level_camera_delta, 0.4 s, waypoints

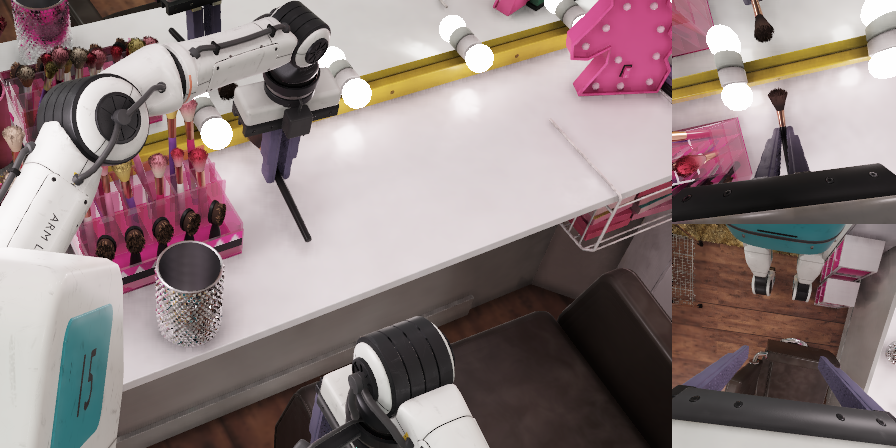R 125 868 390, 0 100 0, -48 0 87, 128. L 36 978 931, -3 100 9, 91 -1 42, 11. Camera 1024, 9 76 65, 99 -12 0

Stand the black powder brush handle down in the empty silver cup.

R500499500500500500500 L497412474529515510489
